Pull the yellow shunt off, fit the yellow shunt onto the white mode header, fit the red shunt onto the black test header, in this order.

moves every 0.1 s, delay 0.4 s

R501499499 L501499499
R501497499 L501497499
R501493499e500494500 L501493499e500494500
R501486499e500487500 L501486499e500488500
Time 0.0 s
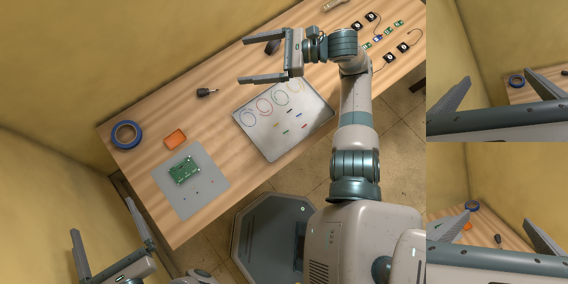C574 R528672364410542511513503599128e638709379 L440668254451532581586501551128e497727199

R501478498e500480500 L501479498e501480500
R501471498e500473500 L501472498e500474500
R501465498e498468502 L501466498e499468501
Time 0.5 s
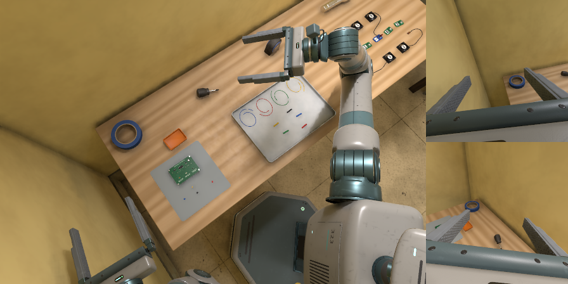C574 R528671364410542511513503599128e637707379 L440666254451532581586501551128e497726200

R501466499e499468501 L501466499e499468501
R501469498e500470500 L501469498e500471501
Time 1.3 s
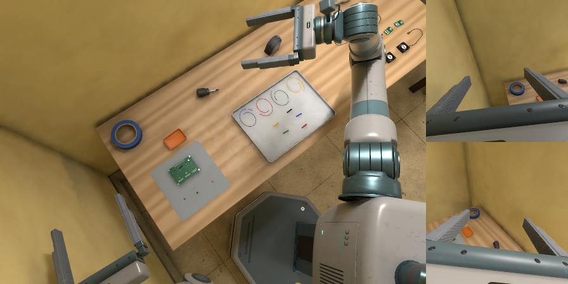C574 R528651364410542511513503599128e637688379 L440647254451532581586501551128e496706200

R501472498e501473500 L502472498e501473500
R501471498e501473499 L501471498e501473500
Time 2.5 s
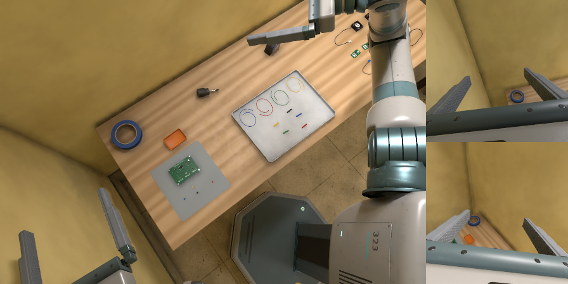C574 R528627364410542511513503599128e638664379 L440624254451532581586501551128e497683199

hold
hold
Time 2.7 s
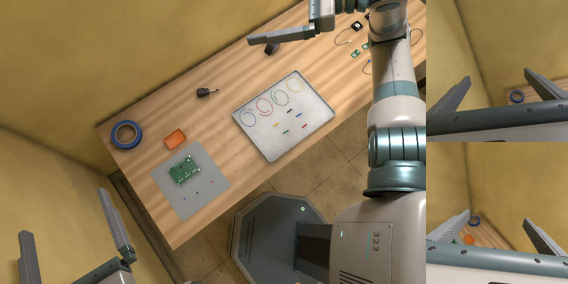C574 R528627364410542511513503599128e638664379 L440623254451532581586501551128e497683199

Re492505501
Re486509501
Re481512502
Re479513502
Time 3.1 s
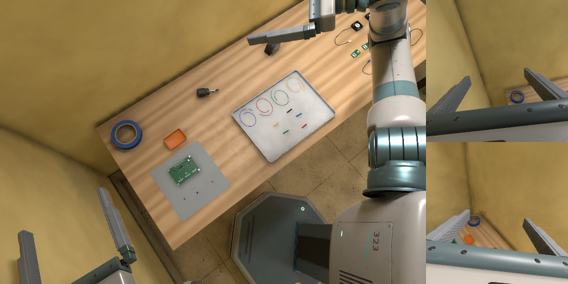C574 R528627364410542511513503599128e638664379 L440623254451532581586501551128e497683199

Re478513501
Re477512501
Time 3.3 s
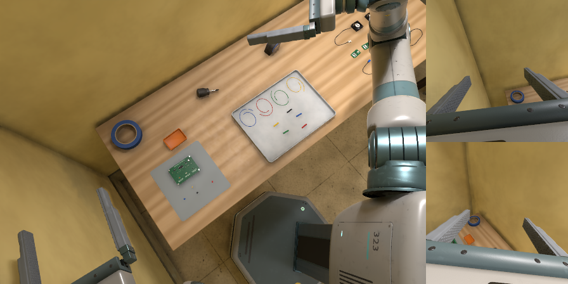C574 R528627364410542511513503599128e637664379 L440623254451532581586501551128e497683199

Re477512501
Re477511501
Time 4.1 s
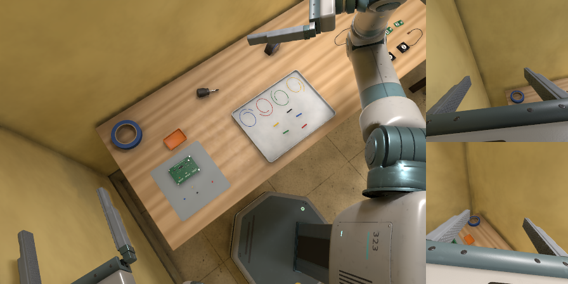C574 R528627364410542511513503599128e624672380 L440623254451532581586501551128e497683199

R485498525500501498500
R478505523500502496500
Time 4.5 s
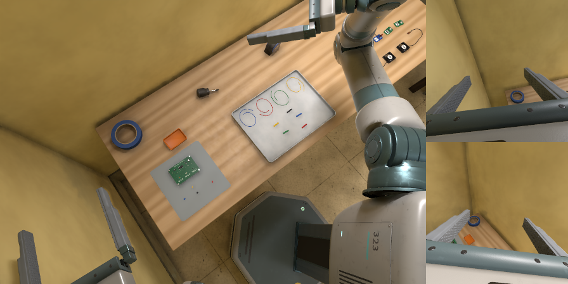C574 R528627364410542511513503599128e616675379 L440623254451532581586501551128e497682199

R451546485500505492500e491495503
R444556474500506492500
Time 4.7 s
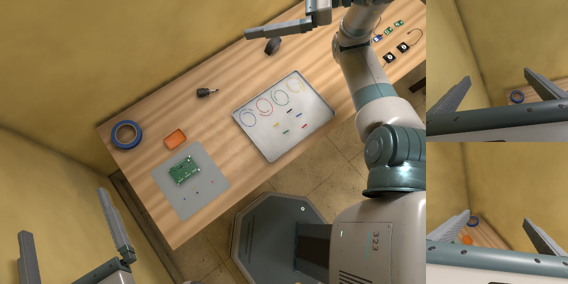C574 R526626368410543511514503599128e615674380 L440623254451532581586501551128e497682199

R447556468500505493500
R457550467499504495500
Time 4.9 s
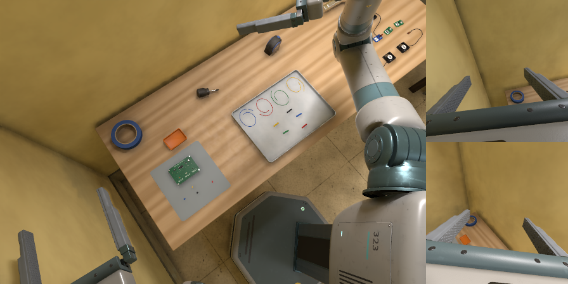C574 R521629372412546512515503599128e615672381 L440623254451532581586501551128e497682199

R466541469499502496500
R471535470499501497500
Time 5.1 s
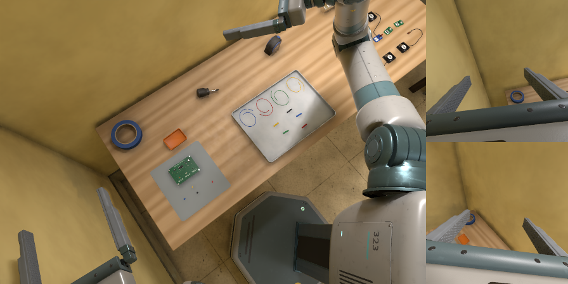C574 R514635371415550514518503598128e614671381 L440623254451532581586501551128e497682199

R473533471499501497500
R475532470499501497500e478473508
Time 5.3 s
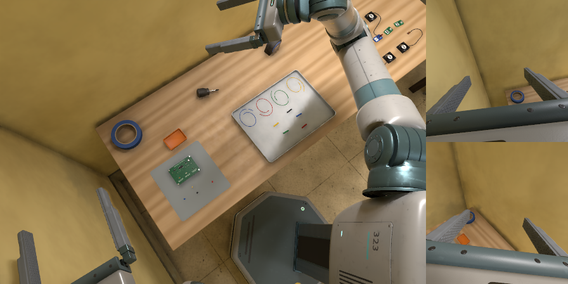C574 R504644367418554517521502598128e612668382 L440623254451532581586501551128e497682199

R478532470499502497500e469489503
R481531468e462512495
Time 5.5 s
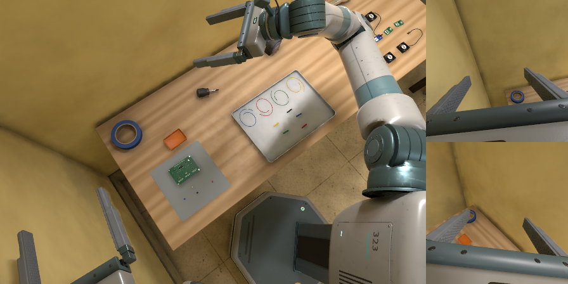C574 R499650363419556518523502597128e611665384 L440623254451532581586501551128e497682199

R482530467499501498500
R482530466500501498500
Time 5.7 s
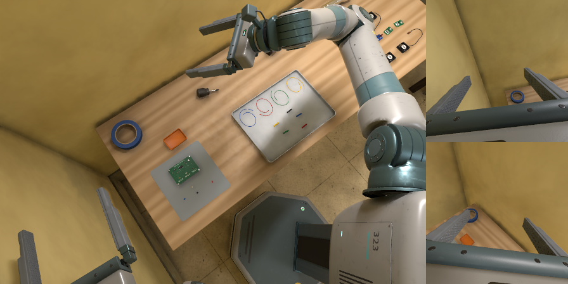C574 R493657358421558519524501597128e608660386 L440623254451532581586501551128e497682199

R482529466500501497500
R482533461500501497500
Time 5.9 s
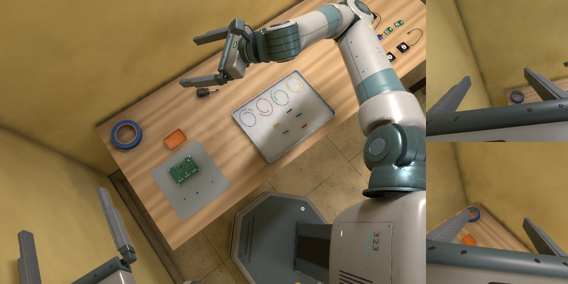C574 R489662354422559520525501597128e604657387 L440623254451532581586501551128e497682199

R481546445499502496500
R480561426499503494500
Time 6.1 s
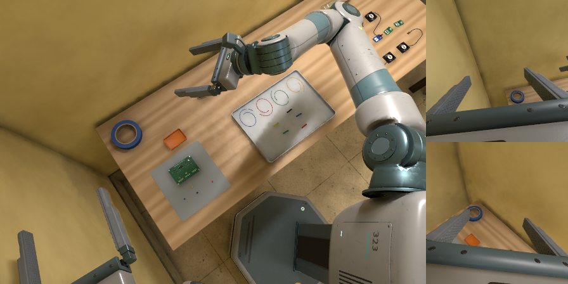C574 R486668349423560520526502596128e598661385 L440623254451532581586501551128e497682199

R484563420499503494500
R491555425499503495500 L501499498
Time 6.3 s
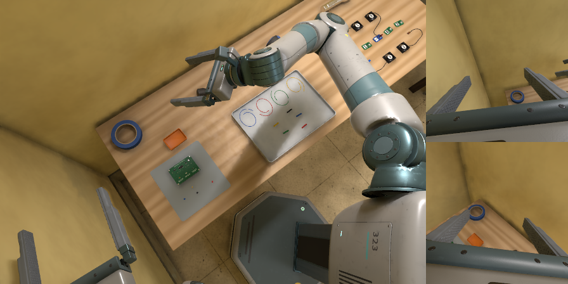C574 R483673344424562521527501596128e590668382 L440623254451532581586501551128e497682199

R498547434499503495500
R503542440498503495500e467522463
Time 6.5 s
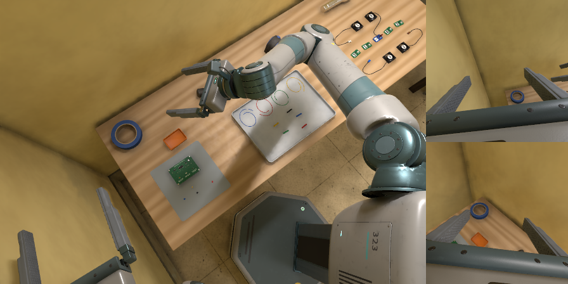C574 R480679338425563521528501596128e582675378 L440623254451532581586501551128e497682199

R507542441498503495500e462497479
R511543440498503495500e456480488
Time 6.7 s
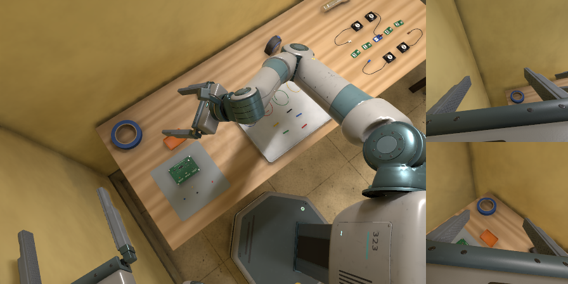C574 R477687329427565522529501596128e571687368 L440623254451532581586501551128e497682199

R516544440498503494500e453478485
R522545439498504493500e454487475
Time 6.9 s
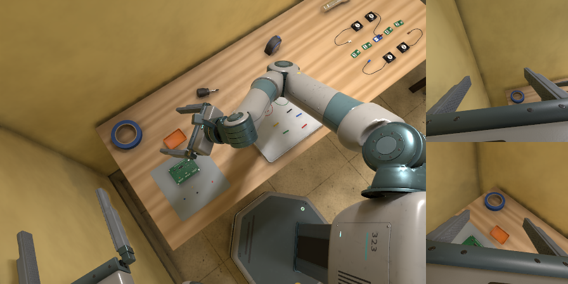C574 R475698315430568523531500595128e564695359 L440623254451532581586501551128e497682199

R528544440498504492500e458496466
R534537447497504492500e464497467
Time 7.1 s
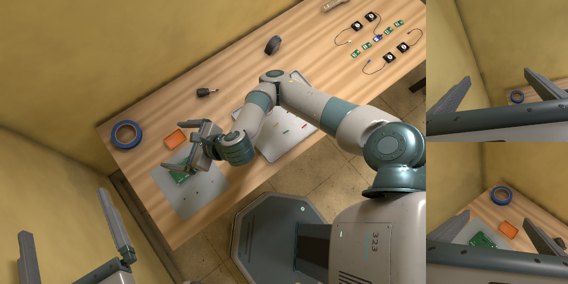C574 R476705306432570523533501594128e559696355 L440623254451532581586501551128e497682200

R538526458497503493500e461481477
R542511475498502494500e456456491
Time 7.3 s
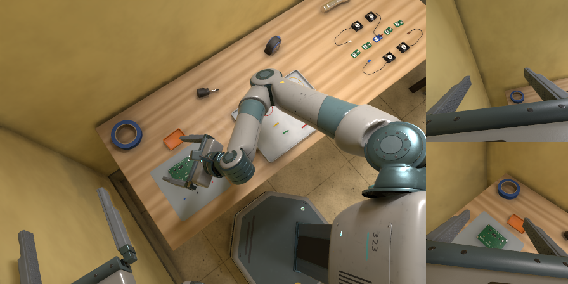C574 R477712296435572524535501594128e551693353 L440623254451532581586501551128e497682200

R542499489499502495500e454440500
R533495499e466448503
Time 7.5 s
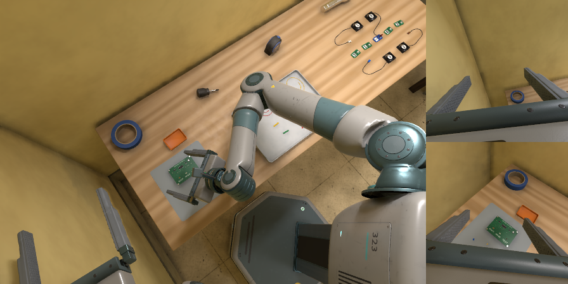C574 R481719287438574525537500593128e544692348 L440623254451532581586501551128e497682200

hold
hold
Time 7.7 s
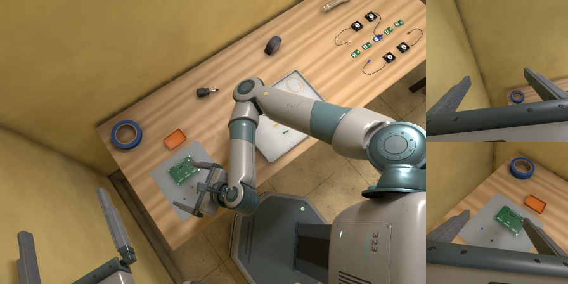C574 R486724279441577525539500592128e538691343 L440623254451532581586501551128e497682200

hold
hold
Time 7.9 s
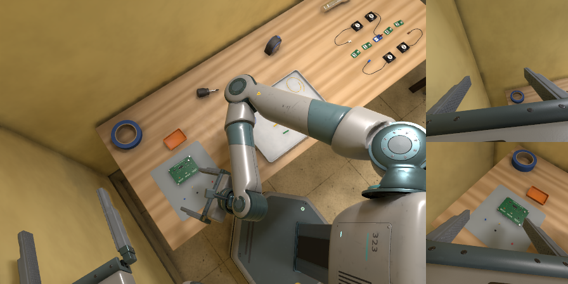C574 R493725276443578525540500592128e531683342 L440623254451532581586501551128e497682200

hold
hold
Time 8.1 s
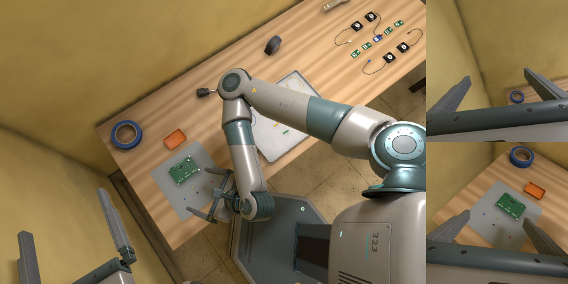C574 R497724276444579525541500591128e527676343 L440623254451532581586501551128e497682200

hold
R502498499
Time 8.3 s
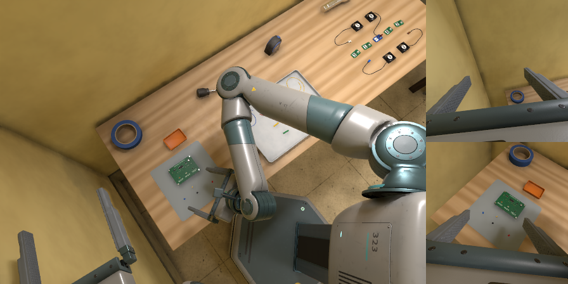C574 R497724276445579525541500591128e526675343 L440623254451532581586501551128e497682200

hold
Re498496501
hold
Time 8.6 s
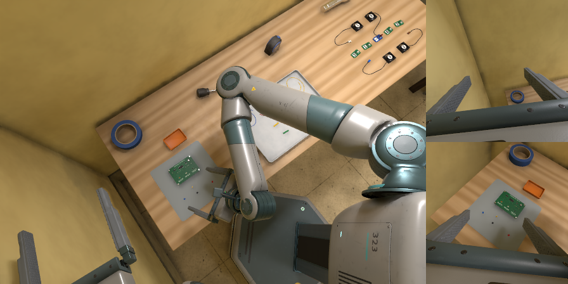C574 R497724276445580525541500591128e526675343 L440623254451532581586501551128e497682200

hold
hold
hold
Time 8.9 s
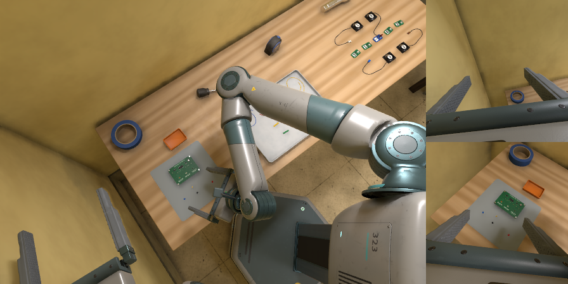C574 R498724276445580525541500591128e526675343 L440623254451532581586501551128e497682200

R498505500500493500460e502487513
R495513502499485499460e508474527
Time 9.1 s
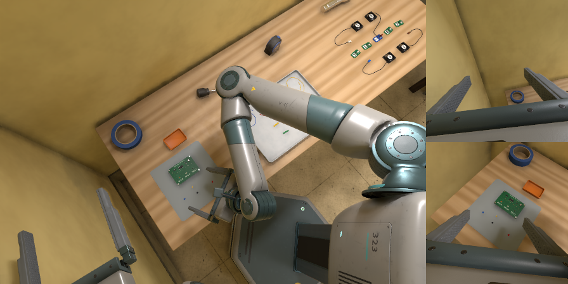C574 R498724276445580525541500591128e526674343 L440623254451532581586501551128e497682200

R489525507499473497460e523466547
R486536510499463495460e544474561
R483542510499461495460e550482558
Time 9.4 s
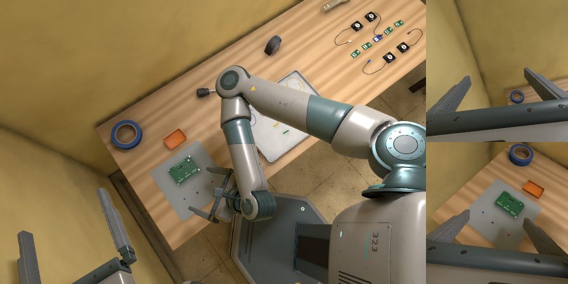C574 R498724276445580525541500591128e526674343 L440623254451532581586501551128e497682200

R482542508499465496460
R483536504499475497468
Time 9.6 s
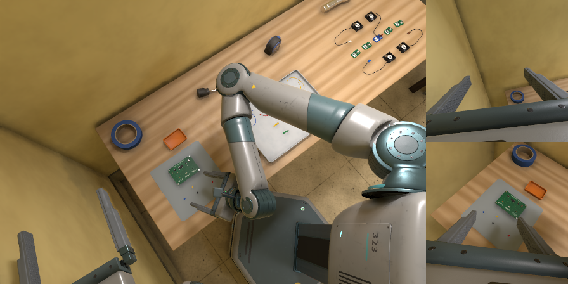C574 R497725276444580523538500593098e526671345 L440623254451532581586501551128e497682200

R486529501
R491520499
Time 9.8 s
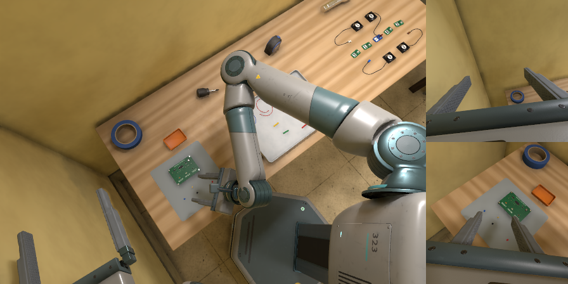C574 R495731278443581512519499598055e531667353 L440623254451532581586501551128e497682200

R495512499
hold
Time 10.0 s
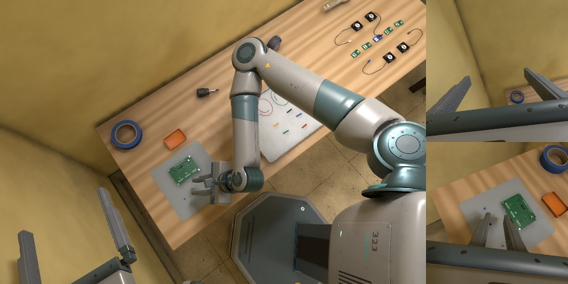C574 R492738279444583500499499600016e538665361 L440623254451532581586501551128e497682200

hold
hold
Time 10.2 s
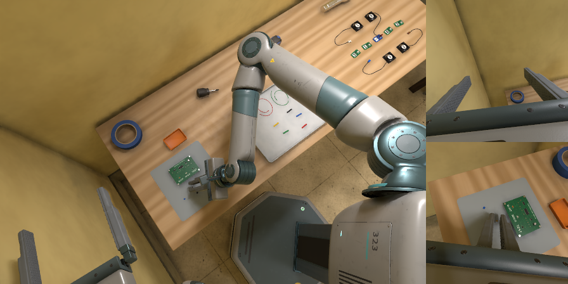C574 R489743280446584494488500599014e541664364 L440623254451532581586501551128e497682200

hold
hold
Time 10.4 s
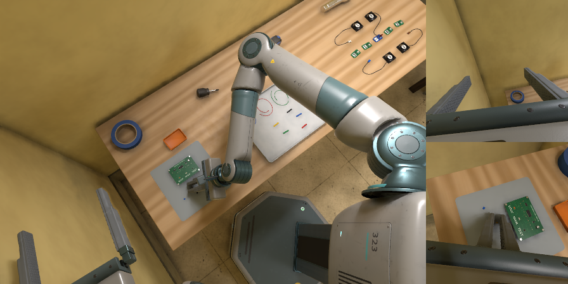C574 R488745280446584493487500599014e542665364 L440623254451532581586501551128e497682200

R501499498500500500493
hold
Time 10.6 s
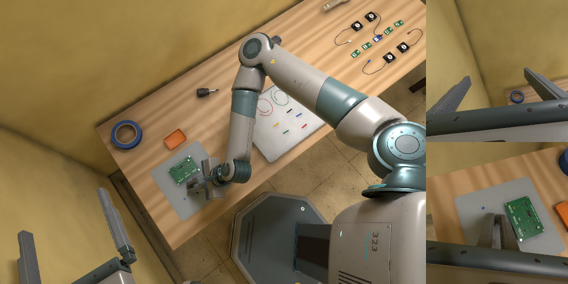C574 R488746280446584493486500599014e542665364 L440623254451532581586501551128e497682200

hold
R501499499
R501499499500500501495
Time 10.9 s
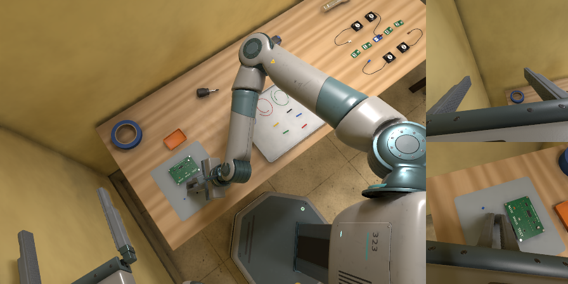C574 R488746280446584492486500599014e542665364 L440623254451532581586501551128e497682200

hold
R501497499
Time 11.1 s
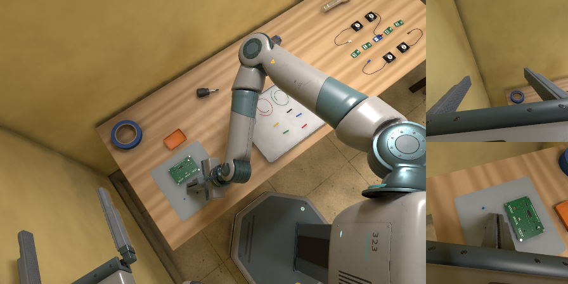C574 R488746280446584492486500599005e542665364 L440623254451532581586501551128e497682200

R501493499
R500488500500501500500
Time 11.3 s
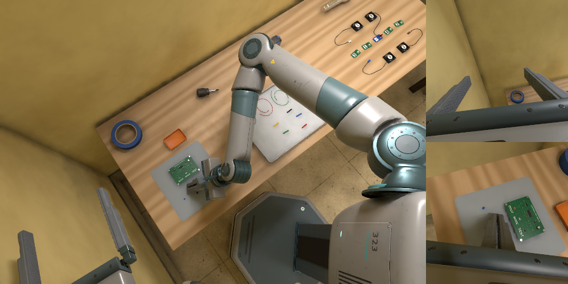C574 R488746280446584492486500599005e542665364 L440623254451532581586501551128e497682200

R499482502500505500500
R497479507500514500500e490495493
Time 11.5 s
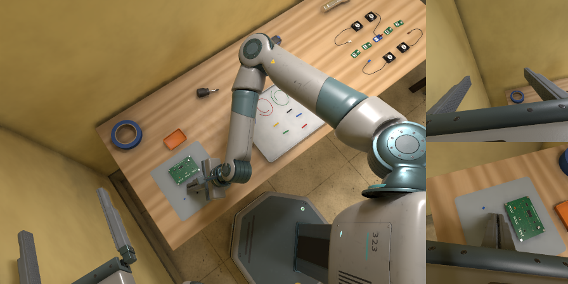C574 R488746280446584492486500599005e542666364 L440623254451532581586501551128e497682200

R495482513501528500500e482504484
R493487519501542500500e476515473
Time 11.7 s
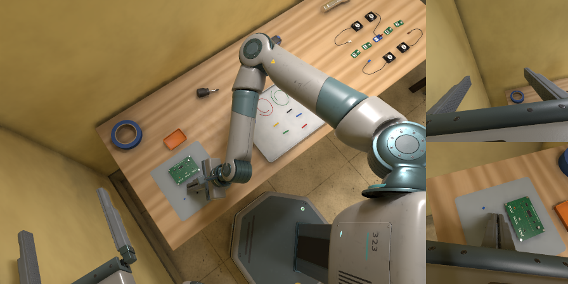C574 R488746280446584492486500599005e542665364 L440623254451532581586501551128e497682200

R492493524501553500500e473524464
R492496527501558500500e469519461
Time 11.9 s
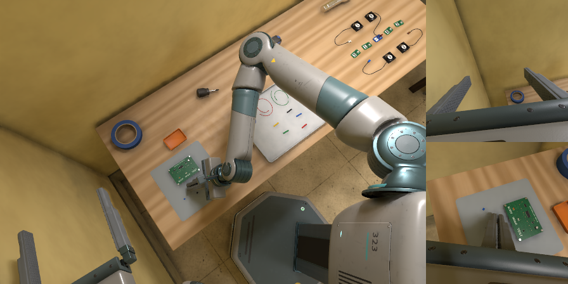C574 R488744280446584493488500599005e542665364 L440623254451532581586501551128e497682200

R493498527501559500500e462501460
R495499523501552500500e461486464
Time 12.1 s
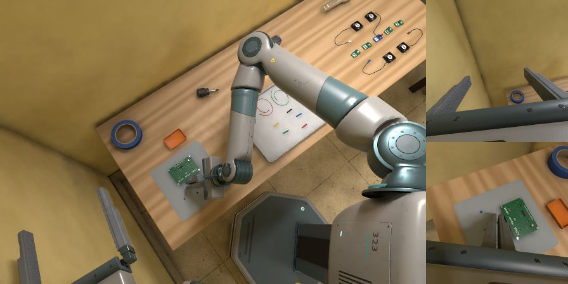C574 R487740282445584499499501600005e540664363 L440623254451532581586501551128e497682200

R496500517501540500500e467479472
R498502511501526500500e476480481
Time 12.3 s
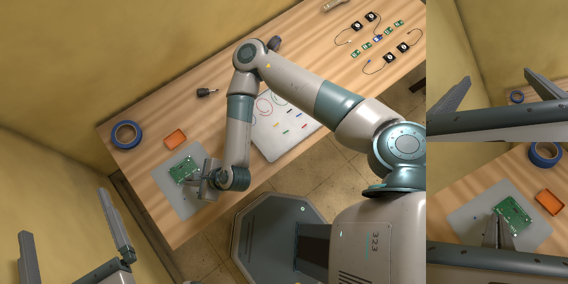C574 R485739285447584513525501597005e536667358 L440623254451532581586501551128e497682200

R499502506e485485488
R500502502e491489494
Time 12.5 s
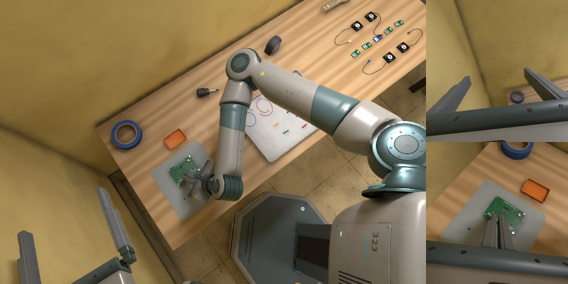C574 R484739290454584529554501584005e531669352 L440623254451532581586501551128e497682200

hold
hold
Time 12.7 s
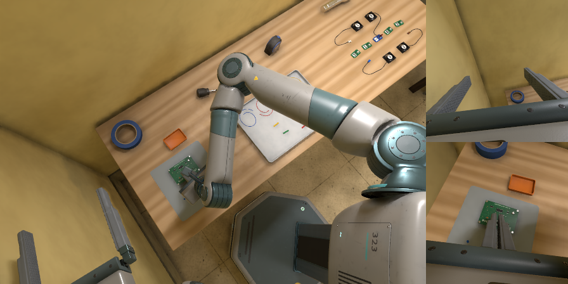C574 R483739293463584540573500568005e525666348 L440623254451532581586501551128e497682200

hold
hold
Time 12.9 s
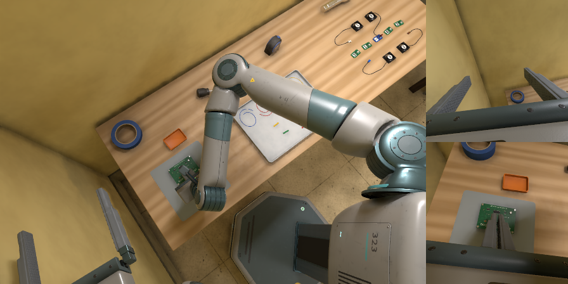C574 R483740295467584544580500560005e522663345 L440623254451532581586501551128e497682200

R501500500
R501502501
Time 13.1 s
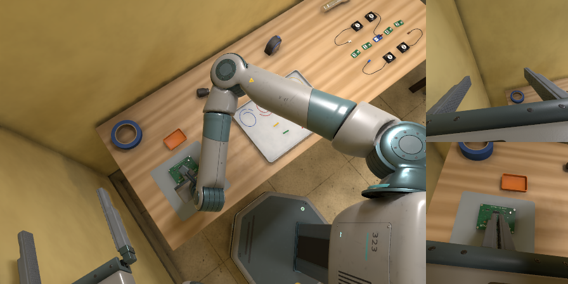C574 R483740295468584544581500559005e521662345 L440623254451532581586501551128e497682200

R502504501500501500500
R502506500
R501506500
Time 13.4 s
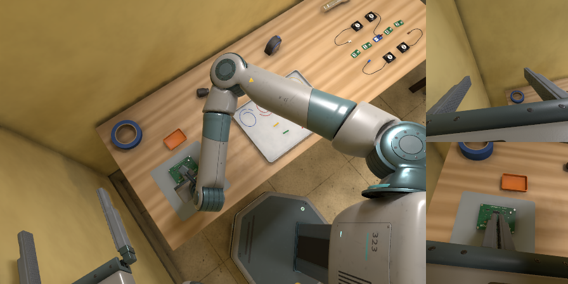C574 R483740295468584544581500559005e521662345 L440623254451532581586501551128e497682200

R501506499
R501506499
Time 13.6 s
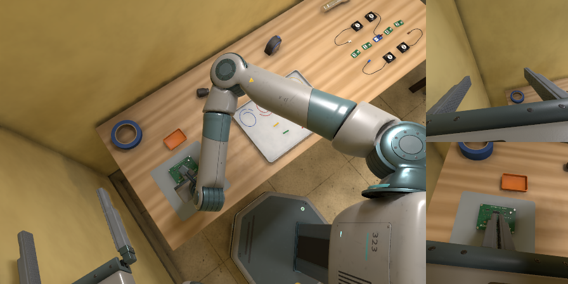C574 R483741295468584544581500559005e521662345 L440623254451532581586501551128e497682200

R501506499
R501506499
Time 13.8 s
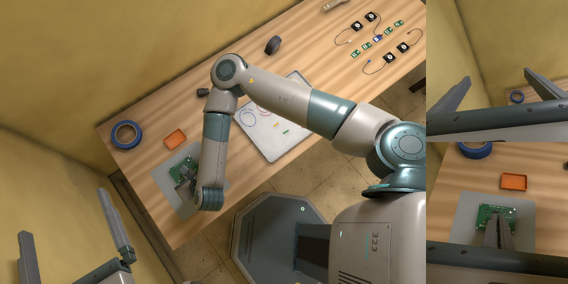C574 R483742295468584544581500558005e522662345 L440623254451532581586501551128e497682200

hold
hold
